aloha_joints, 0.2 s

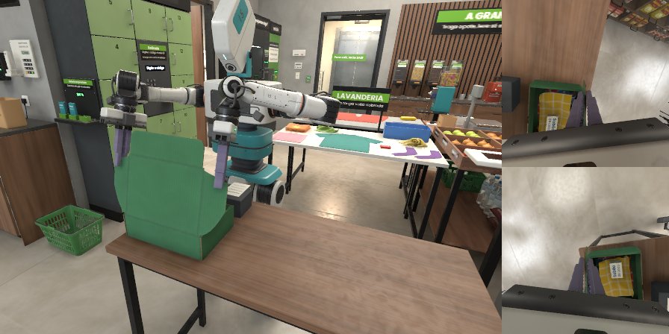R joints 96 21 -80 72 80 -91 -26, 617 -109 243, 29 3 -96, -93 24 -28, 8. L joints 97 44 -82 89 82 -92 -20, 576 256 242, 29 4 -96, 86 43 28, 8. Torso joints 404. Base. Camera 1123 663 558, -81 -46 -36, -50 87 2
[1.699, 0.770, -1.437, 1.557, 1.423, -1.611, -0.345, 0.06, 1.675, 0.364, -1.401, 1.251, 1.388, -1.588, -0.462, 0.06, 0.404, 0.000, 0.000, 0.000]

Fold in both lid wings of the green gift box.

[1.688, 0.774, -1.425, 1.579, 1.423, -1.614, -0.199, 0.06, 1.663, 0.375, -1.388, 1.287, 1.381, -1.591, -0.311, 0.07, 0.404, 0.000, 0.000, 0.000]
